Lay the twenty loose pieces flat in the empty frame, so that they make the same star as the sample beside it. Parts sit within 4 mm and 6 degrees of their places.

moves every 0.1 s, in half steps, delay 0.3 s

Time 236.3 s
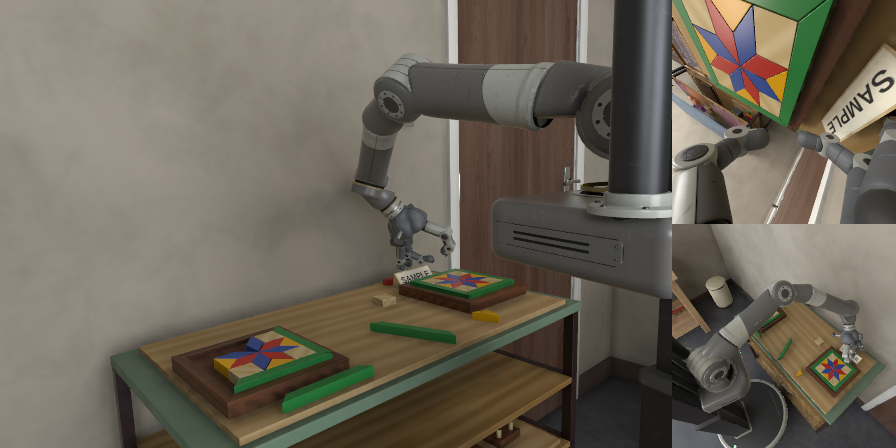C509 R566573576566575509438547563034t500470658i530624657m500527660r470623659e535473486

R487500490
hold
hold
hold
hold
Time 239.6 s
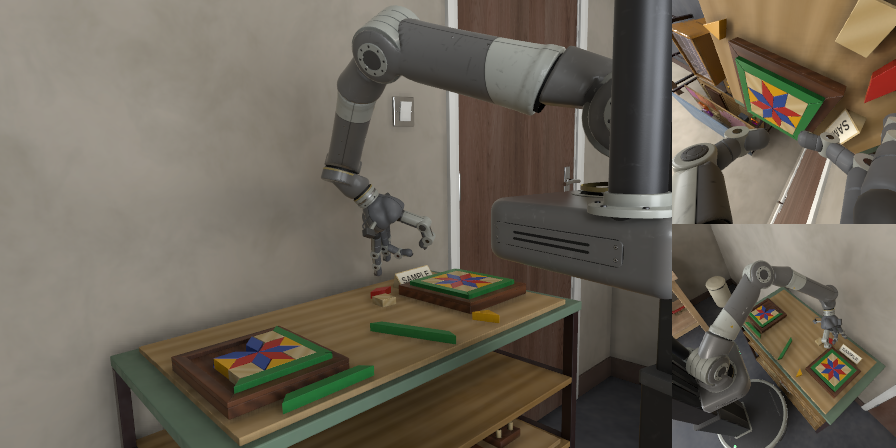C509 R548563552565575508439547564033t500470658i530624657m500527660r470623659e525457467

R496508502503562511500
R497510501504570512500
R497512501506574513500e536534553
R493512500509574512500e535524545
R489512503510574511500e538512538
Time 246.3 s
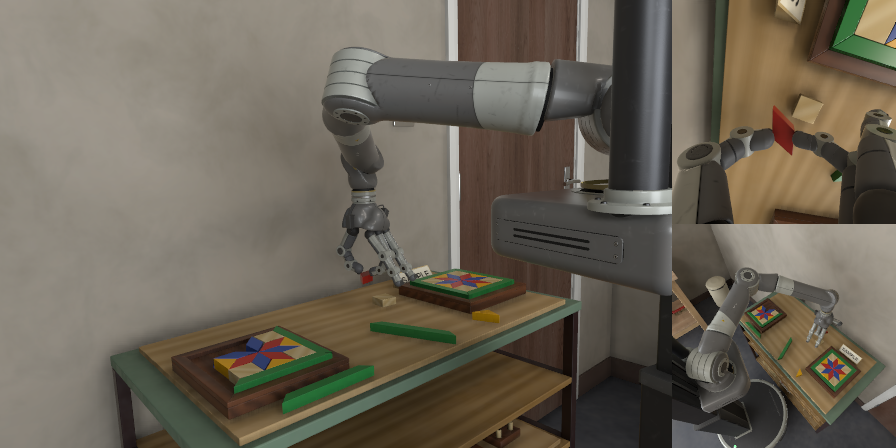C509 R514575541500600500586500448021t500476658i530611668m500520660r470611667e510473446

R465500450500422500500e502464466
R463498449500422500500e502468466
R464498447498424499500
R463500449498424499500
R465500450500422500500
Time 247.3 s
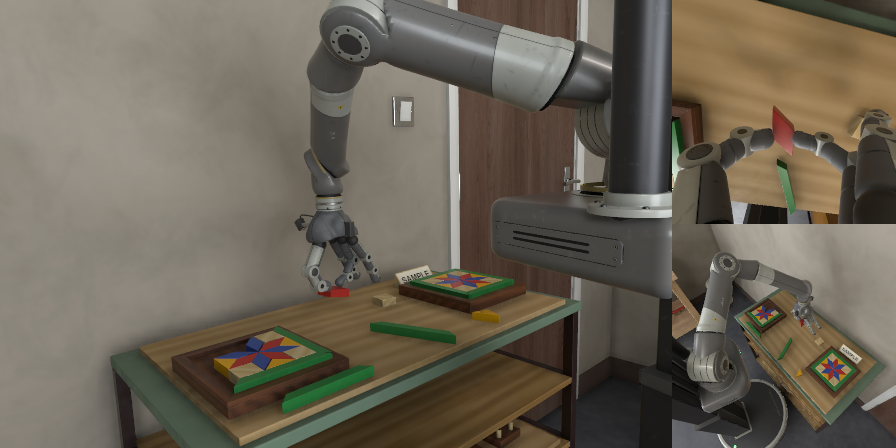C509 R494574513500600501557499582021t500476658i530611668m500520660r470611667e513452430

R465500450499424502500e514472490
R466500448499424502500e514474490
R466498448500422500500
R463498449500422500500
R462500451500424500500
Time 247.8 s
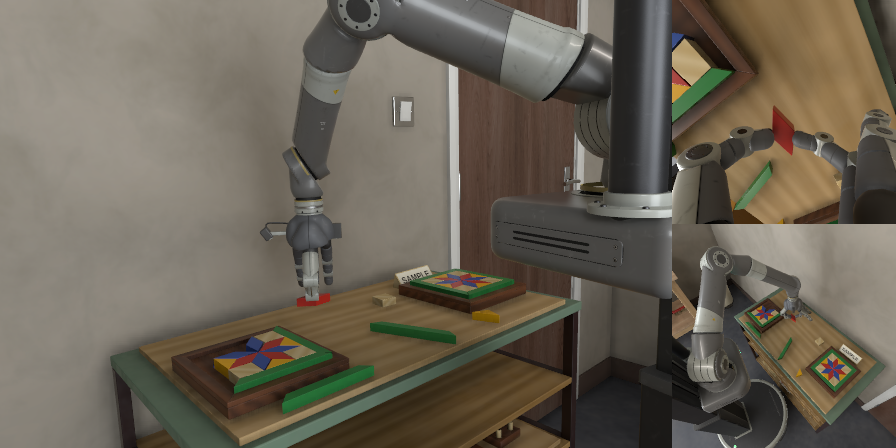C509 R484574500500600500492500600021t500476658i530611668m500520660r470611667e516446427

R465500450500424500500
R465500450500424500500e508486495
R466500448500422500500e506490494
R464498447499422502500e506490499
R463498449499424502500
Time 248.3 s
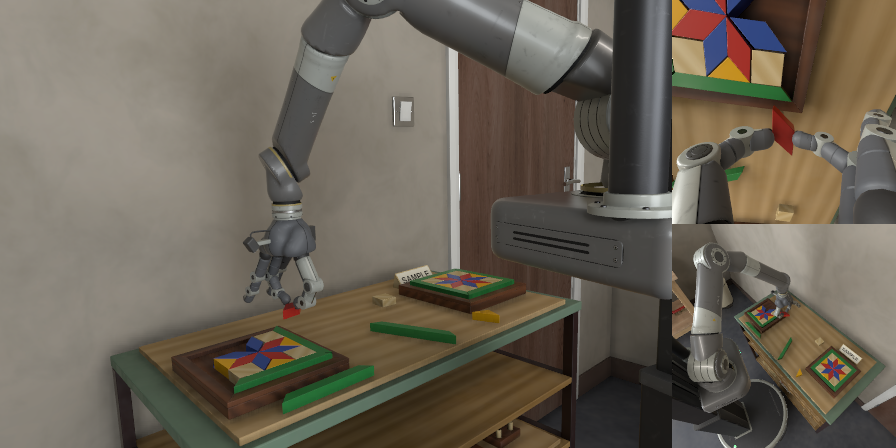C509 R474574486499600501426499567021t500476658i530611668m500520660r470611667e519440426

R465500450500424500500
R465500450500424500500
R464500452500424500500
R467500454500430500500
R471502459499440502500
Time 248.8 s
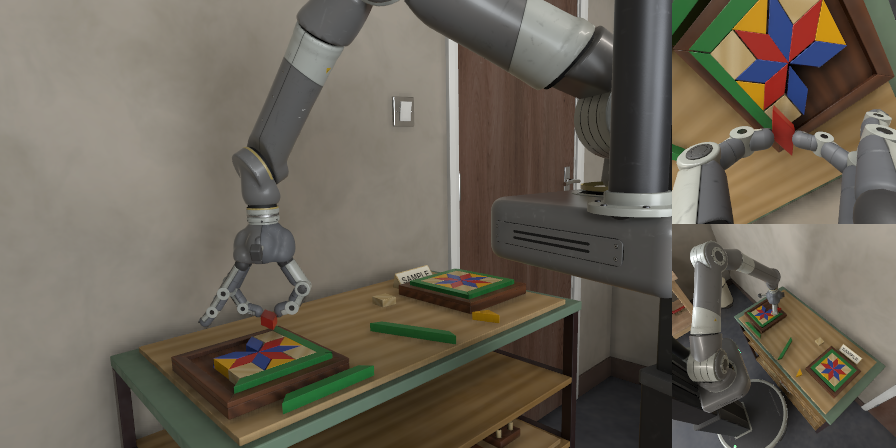C509 R464574471499600500400499498021t500476658i530611668m500520660r470611667e521438425

R475506464499458502500e496508495
R478510470500478500500
R482510475500492500500
hold
R501502498
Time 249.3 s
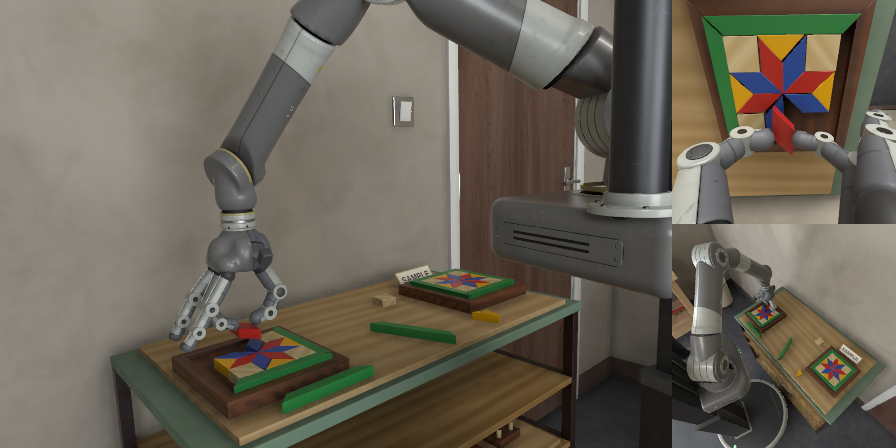C509 R456575459499600499419499441021t500476658i530611668m500520660r470611667e520438426

R502500501
hold
hold
hold
hold
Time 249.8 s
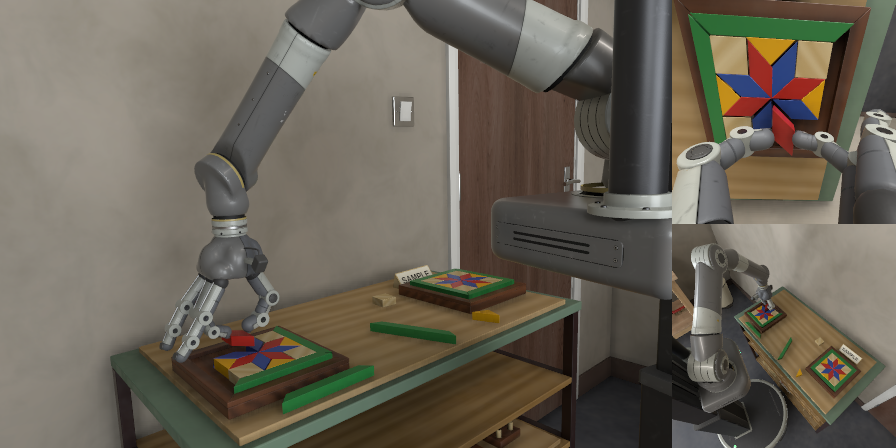C509 R453576456499600499421499438021t500476658i530611668m500520660r470611667e519440424

R500502500
R499506502501500498500
R501510503
R500512500
R500512500
R502510501
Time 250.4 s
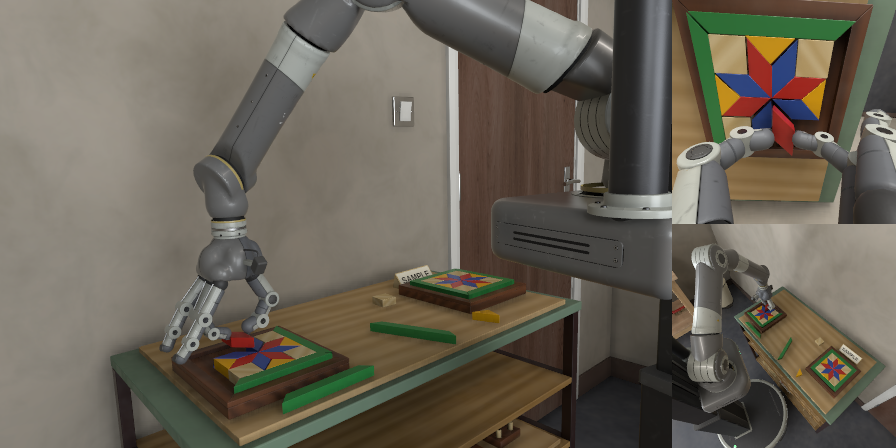C509 R453577456500600500421499439021t500476658i530611668m500520660r470611667e519441424

R502510501
R500510500
R500510500
R501510498
R504506498
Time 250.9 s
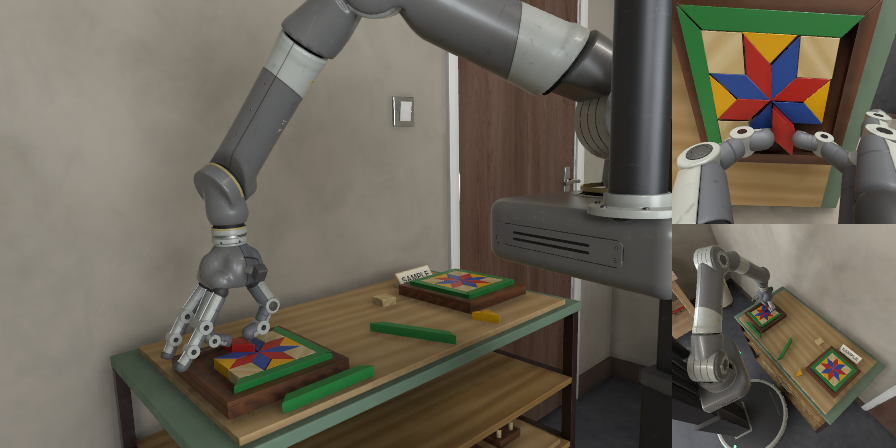C509 R453581456500600500421500439021t500476658i530611668m500520660r470611667e517443425

R507502497
R507500497
R504500498
hold
hold
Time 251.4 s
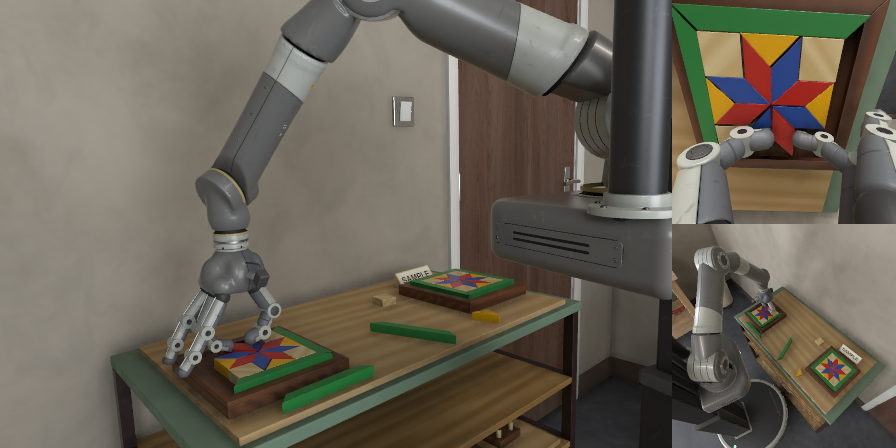C509 R454583456500600500421500439021t500476658i530611668m500520660r470611667e517444425

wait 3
Rt500501499i500504497m500498499
Rt500501500i500501499m500499500
Rt500499500i500501500m500501500
Rt500497500m500503500
Rt500496500m500504500
Rt500495500m500506500r500501499
Rt500491501i500507495m500510500r500507495
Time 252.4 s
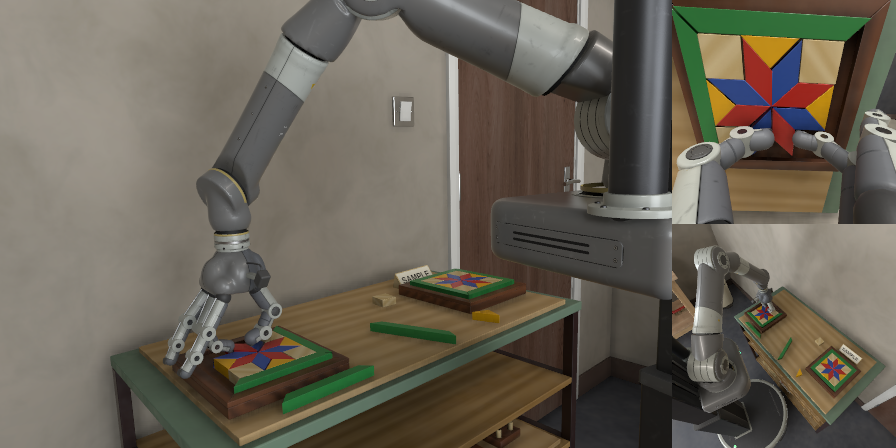C509 R454583456500600500421499439021t500476658i530609669m500521660r470611667e517443425

Ri500510492m500508500r500510493
Rt500494500i500510492r500509493
Rt500496500r500506495
Rt500497500r500504497
Rt500499500i500505496r500503498
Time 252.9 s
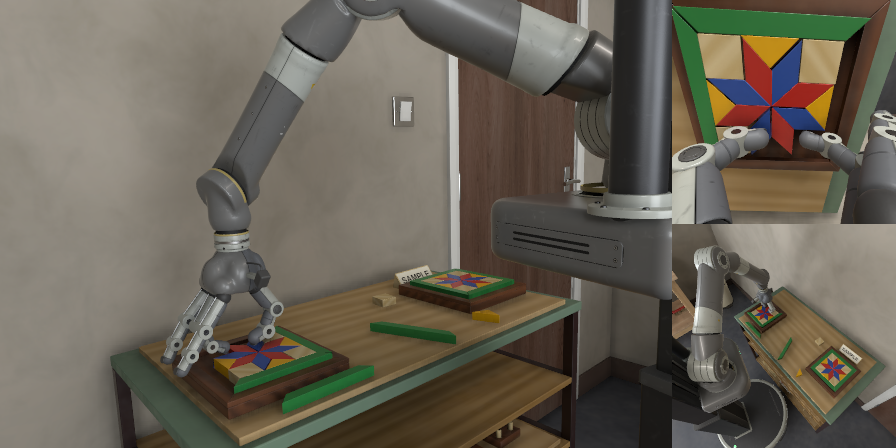C509 R454583456500600500421499439039t500468658i530617664m500530660r470617663e517443425

R503496502
R508482510t500501500
R518472520
R534478540501500498500
R547488557
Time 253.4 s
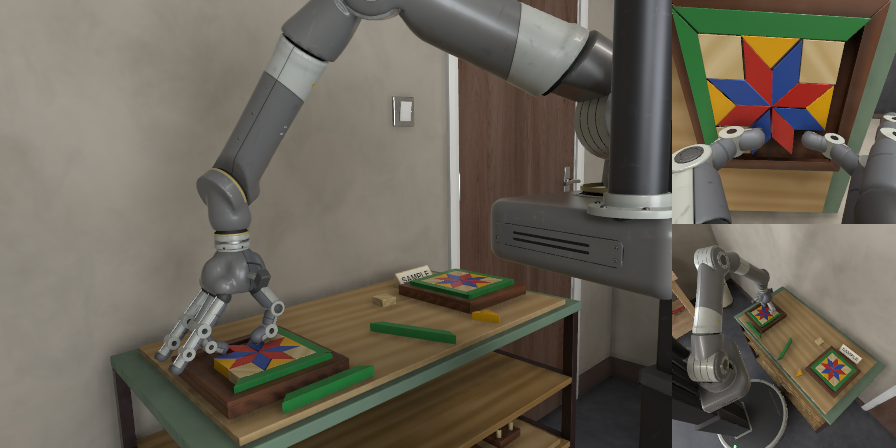C509 R455582456500600500421500439044t500464658i530623658m500532660r470625657e517443425

R559496572500502500500e519480538
R567498582500504500500
R572500585
R571500586500502500500
R570498588500504500500
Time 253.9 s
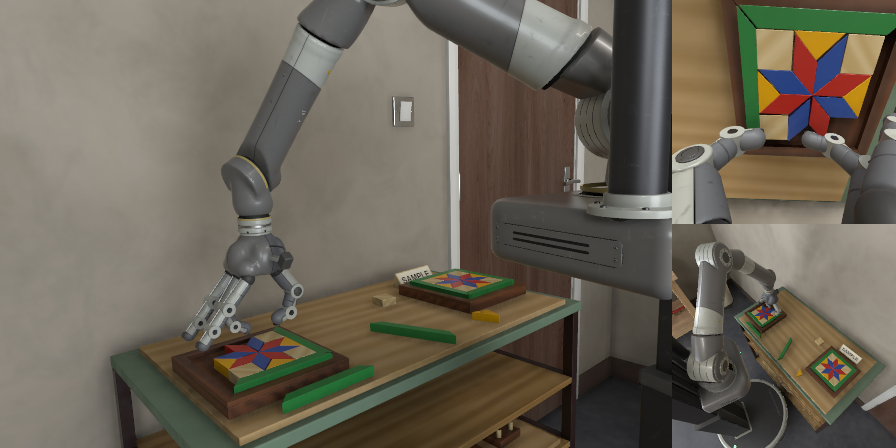C509 R465578468500600500421500439044t500465658i530624657m500532660r470624657e522437431

R572500585e523492550
R572500585501502498500
R571500586501504498500
R570498588
R571498586500502500500
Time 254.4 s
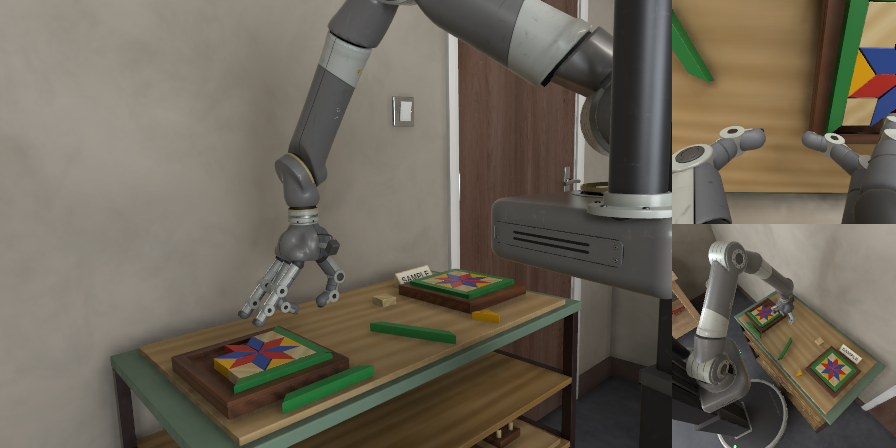C509 R485578492500600500419500441044t500465658i530624657m500532660r470624657e530433447

R571498586500504500500
R571500586e529508548
R571500584
R565498578500502500500
R558496569500504500500
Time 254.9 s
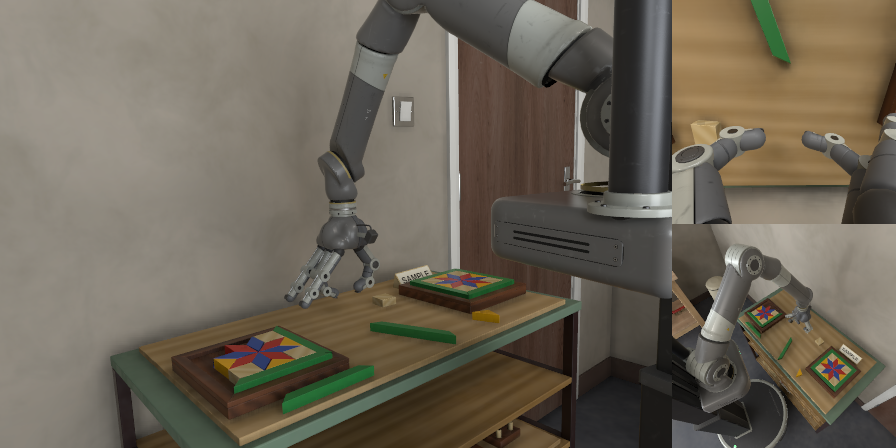C509 R505577516500600500417500444044t500465658i530624657m500532660r470624657e539433462

R549498558
R536498544
R526498530
R511498516
R502500504
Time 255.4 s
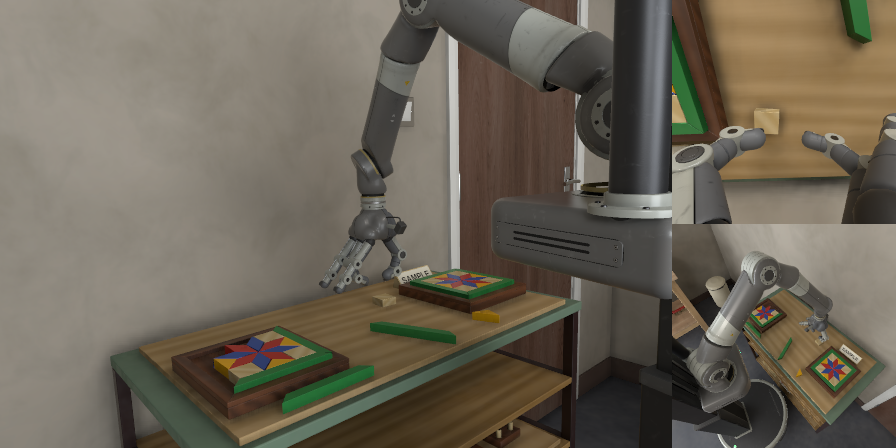C509 R522577537500600500416500445044t500465658i530624657m500532660r470624657e547435475

hold
hold
hold
R500516500
R501532498500502500500
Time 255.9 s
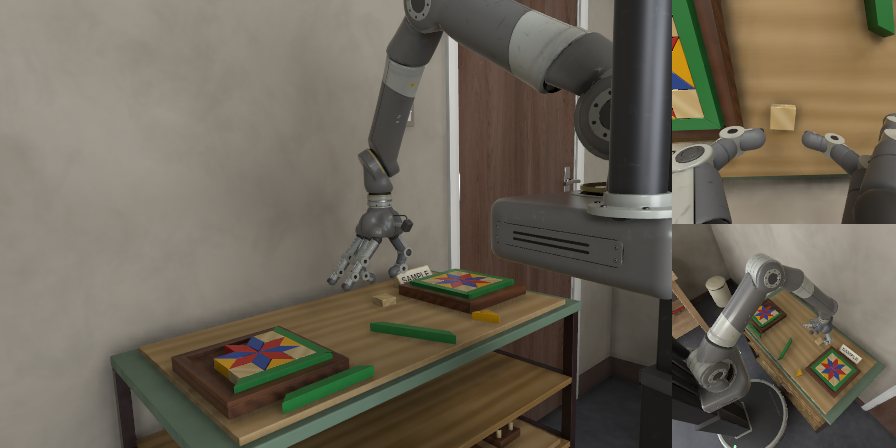C509 R525577541500600500416500445044t500465658i530624657m500532660r470624657e549436477

R503540499e485524509
R502540501e485526509
R500534500e493522512
R500526500
R500514500
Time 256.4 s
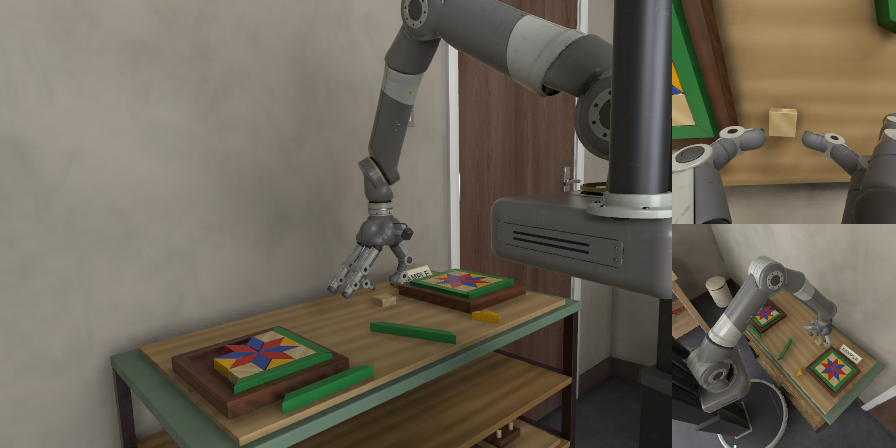C509 R526583541500600500416500446044t500465658i530624657m500532660r470624657e547440479

R500504500
hold
hold
hold
Rt500506500m500495500
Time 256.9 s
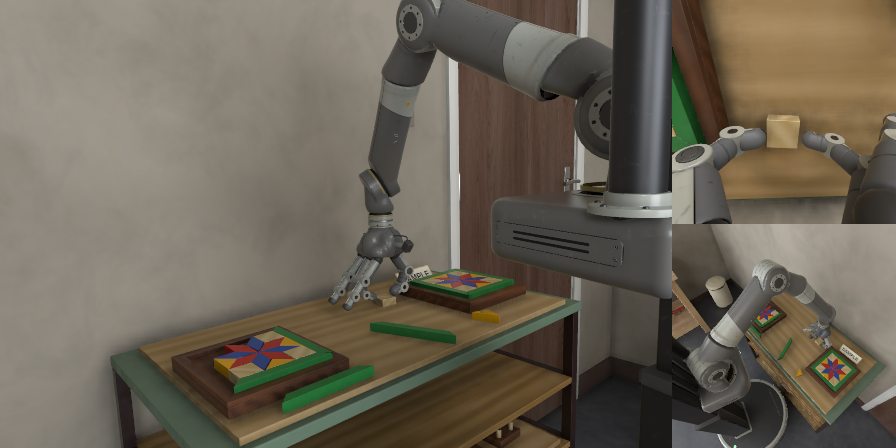C509 R525589541500600500416500446044t500465658i530624657m500532660r470624657e546444481

hold
Rt500506500m500495500
Rt500504500m500495500
Rt500500499i500499501m500498499
Ri500496504m500497498r500496503
Rt500501499i500494505m500497499r500495504
Rr500495504
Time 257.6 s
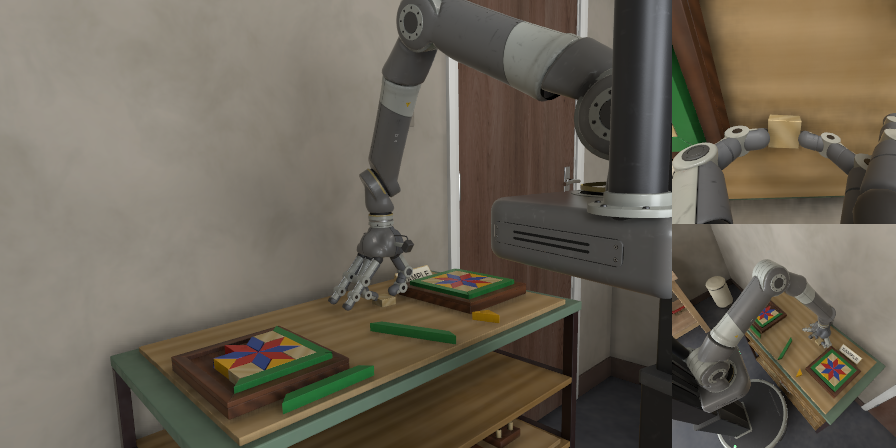C509 R525588541500600500416500446034t500471658i530624657m500528660r470624657e546443481

Ri500497502r500493506
Rr500492506
R500490500i500502498r500495503
R500470500t500502499r500499500
R496448495t500503499r500498501
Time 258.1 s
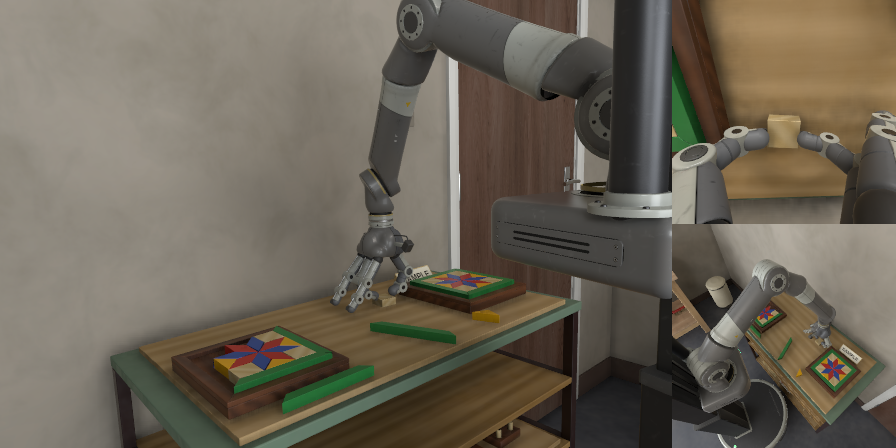C509 R525588541500600500416500446033t500470658i530615665m500526660r470618662e546443481

R490434486i500505496m500497499
R469444467501510498500
R442470438500526500500
R425490420500538500500
R421500416500544500500e443498429
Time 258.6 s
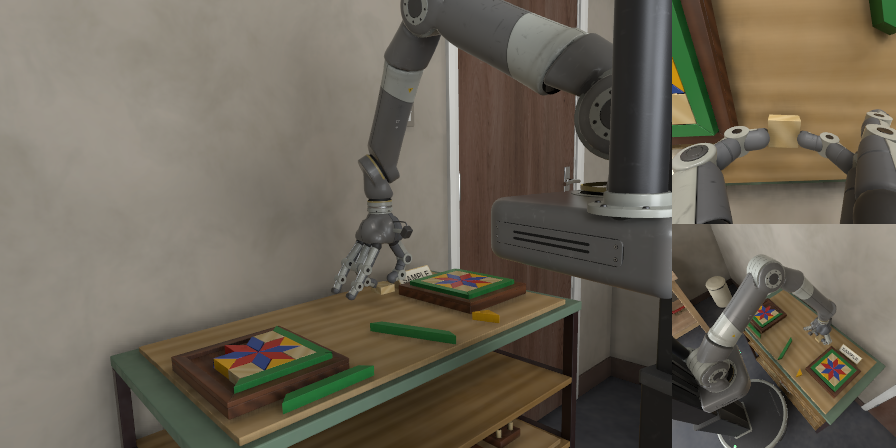C509 R524578540500600500416500446033t500470658i530611668m500527660r470612667e548436476

R420500413498544499500
R420500413498542499500
R421500416500542500500
R422502414500544500500
R422502414500544500500e459514423
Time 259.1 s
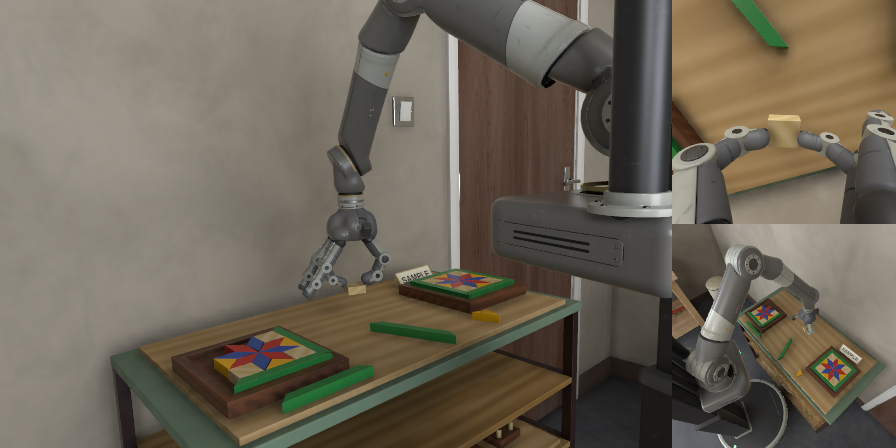C509 R505574519500600500402500478033t500470658i530612667m500527660r470611667e536433459

R419502415501544503500e462518420
R421500416501542503500e466520422
R422500414499542502500
R421500416500544500500
R421500416500544500500
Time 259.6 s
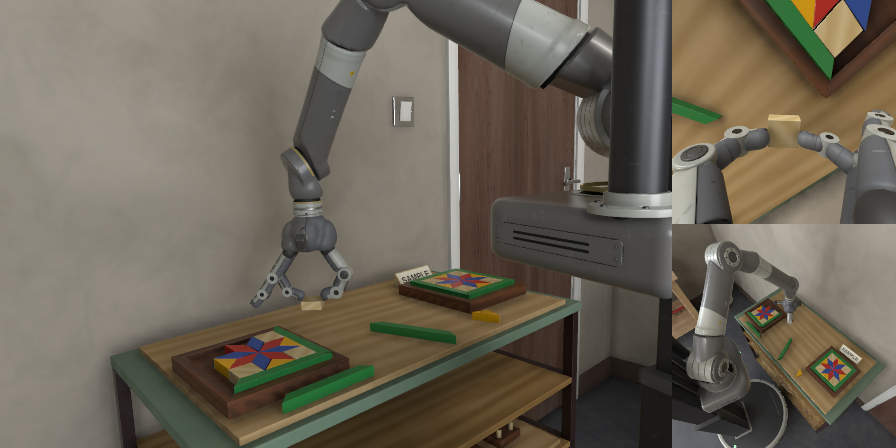C509 R483575495500600501402500521033t500470658i530612667m500527660r470611667e524436438

R422500414501542503500
R425500416501542503500
R430502424500540500500e481542436
R438504433500534500500e482544446
R450508448499524502500
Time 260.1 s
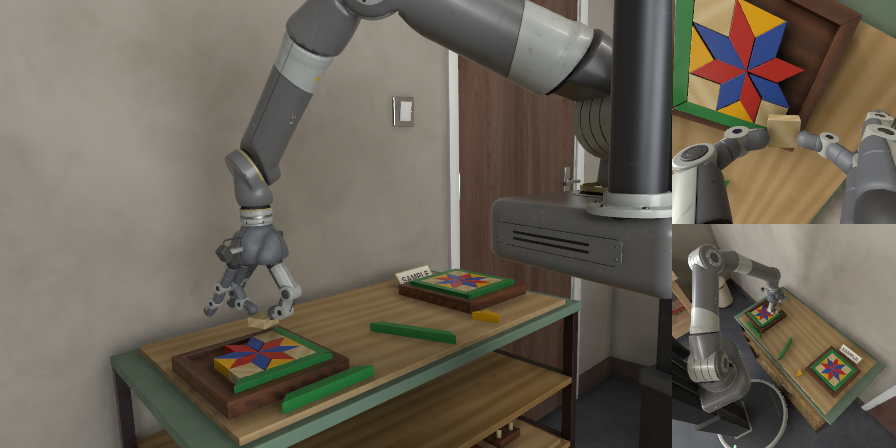C509 R460575471499600501419499559033t500470658i530612667m500527660r470611667e517444417

R464510463499512502500
R480510478
hold
R500502500
hold
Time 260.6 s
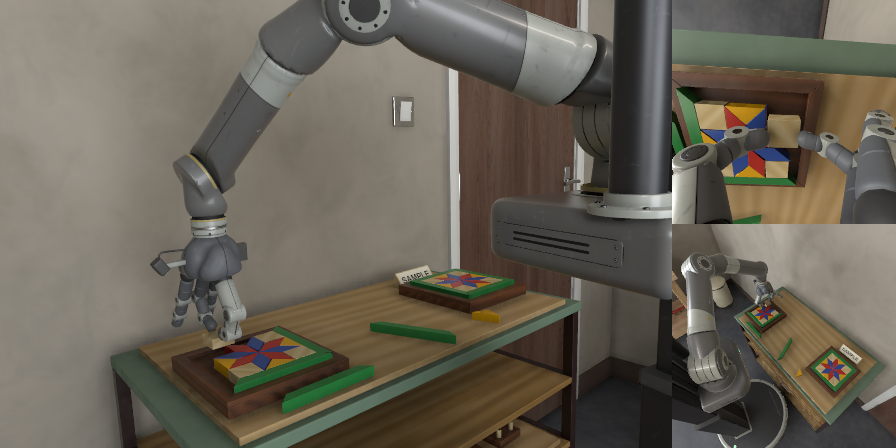C509 R445576455500600501438499579033t500470658i530612667m500527660r470611667e512454405

R500500500
hold
hold
R502498501500502500500
hold
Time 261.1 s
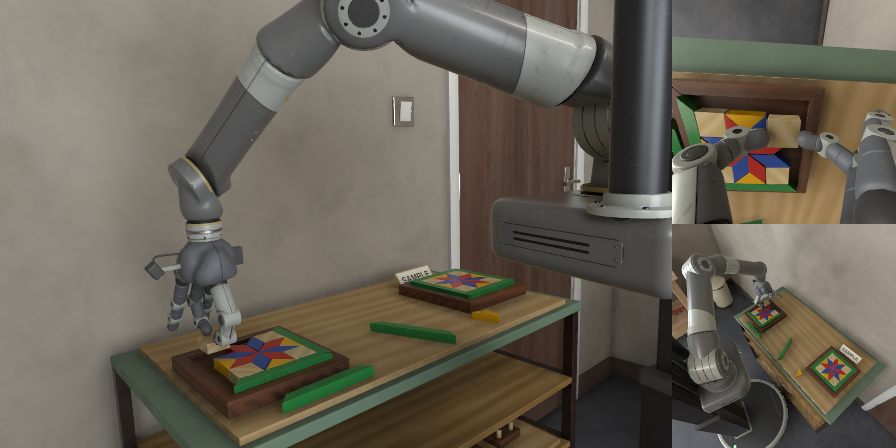C509 R444577454500600501438499578033t500470658i530612667m500527660r470611667e512455405

hold
hold
R502502501502500501500
R503506499
R503508499
R502510501
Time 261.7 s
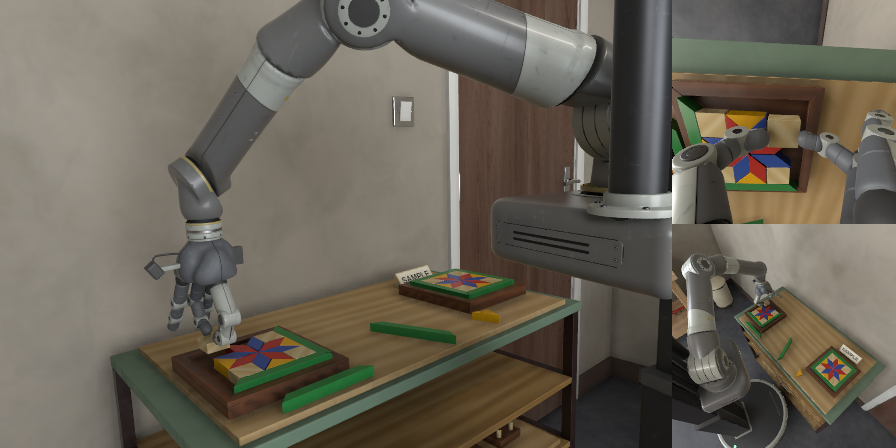C509 R444577454500600501439499579033t500470658i530612667m500527660r470611667e512455405

R500510500
R500510500
R500510500
R500512500
R501512498
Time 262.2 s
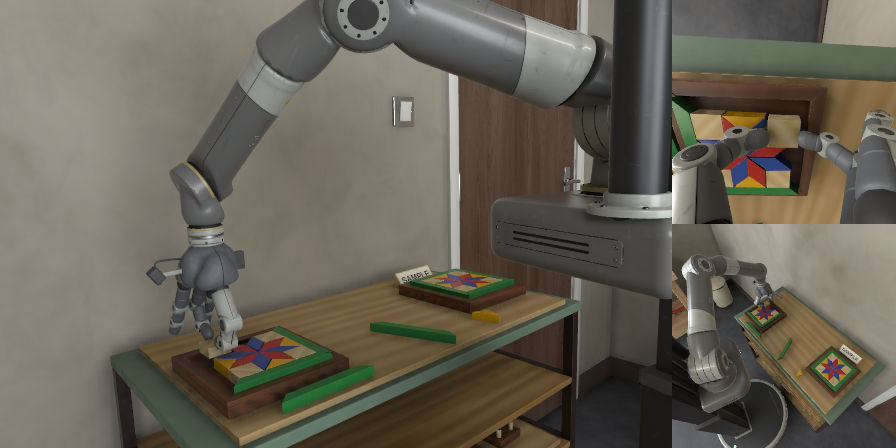C509 R444579454499600502439498579033t500470658i530612667m500527660r470611667e512456405

R504508500
R507502500
R507500500
R506500499
hold
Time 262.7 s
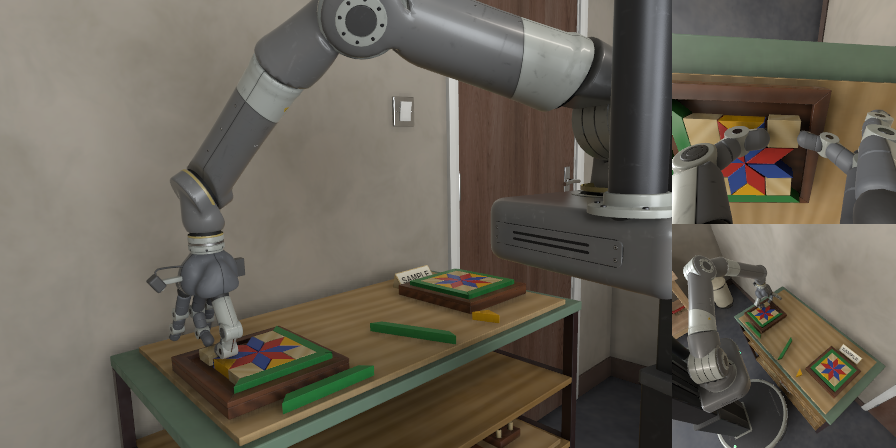C509 R444582454499600502439498579033t500470658i530612667m500527660r470611667e511457405

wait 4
Rt500501499i500503498m500498499
R502498501t500501500i500501500m500499500
Rt500499500m500501500
Rt500497500m500503500
Rt500495500m500505500
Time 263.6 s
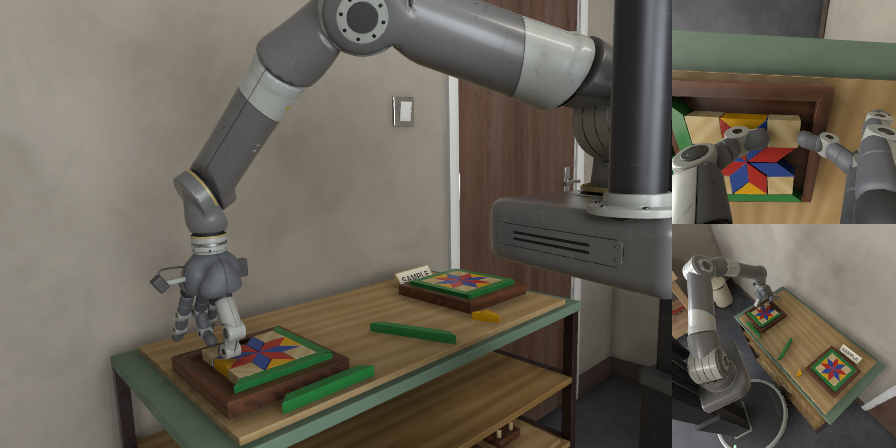C509 R445583453499600502439498579033t500470658i530612667m500527660r470611667e511456405

Ri500505496m500505500r500506496
Ri500509493r500510493
Ri500509493r500511492
Ri500507494r500507494
Ri500504496r500504496
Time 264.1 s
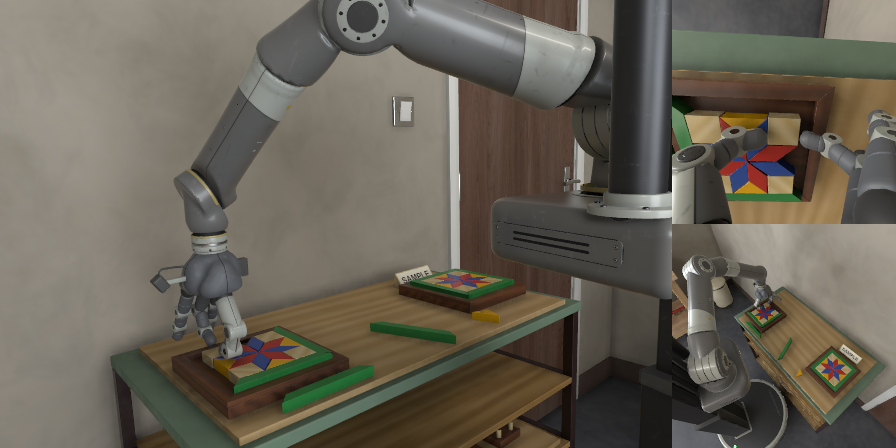C509 R446582454499600502439498579041t500467658i530613666m500531660r470612667e511456405

Rr500502498
Ri500505496r500505496
R504494500i500505496
R516480505
R534472514500496500500r500501499
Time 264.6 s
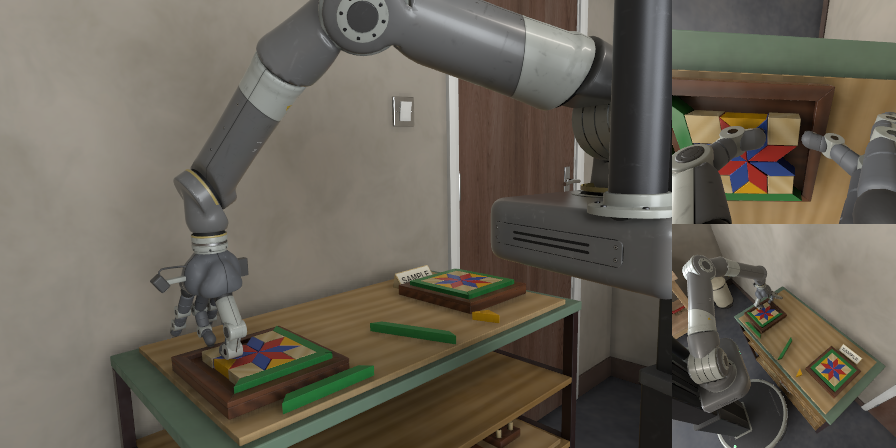C509 R446582454499600502439498579044t500465658i530620661m500532660r470620661e511456405

R557480521500482500500
R578492530500470500500e523450519
R595496537499460497500
R604498541499454497500
R607500543498452499500
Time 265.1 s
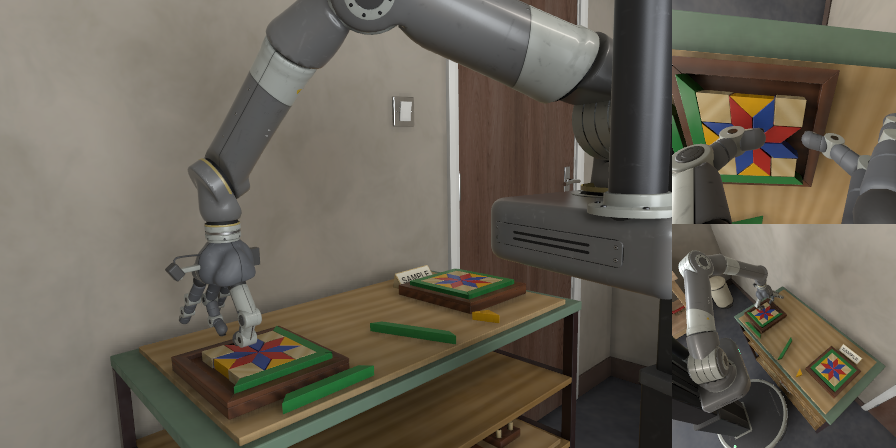C509 R453578456499600502434498575044t500465658i530625657m500532660r470625657e515449406

R610500542498452499500
R609498541499452497500e539452559
R609498541501452498500e540458560
R609500541501452498500e543462567
R609500544499452497500e547466572
